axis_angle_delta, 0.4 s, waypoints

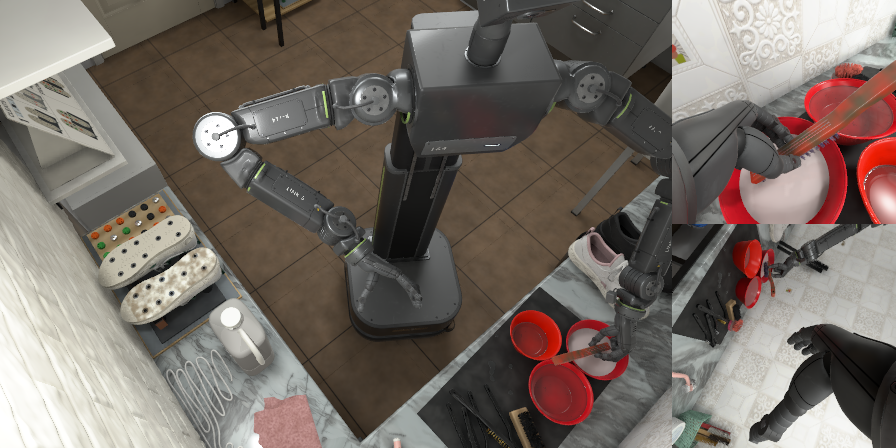R 421 -198 326, 91 0 -43, 0 100 0, 81, tips 13 -19 99, 18 97 100, 4 98 101, -11 98 98, -24 95 80. L 493 339 88, 10 -51 -85, -96 -27 4, 14, tips 14 -26 105, 19 -52 106, 6 -53 105, -9 -36 47, -18 -35 43. Base. Camera 742 -340 1271, -49 4 -87, 9 100 0

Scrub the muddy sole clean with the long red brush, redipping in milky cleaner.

right position: 0.0 0.0 0.0; rotation: -0.99 -0.16 -0.01 0.1; gripper: 8.0; thumb: 0.0 0.0 0.0; index: 0.0 0.0 0.0; ring: 0.0 0.0 0.0; little: 0.1 0.1 -0.1
left position: -1.2 -0.4 0.0; gripper: 0.0; thumb: 0.2 -2.4 -0.9; index: -0.1 1.4 -0.5; middle: -0.1 1.0 -0.5; ring: 0.0 0.1 0.0; little: 0.0 0.0 0.0
base: 0.0 0.0 0.0
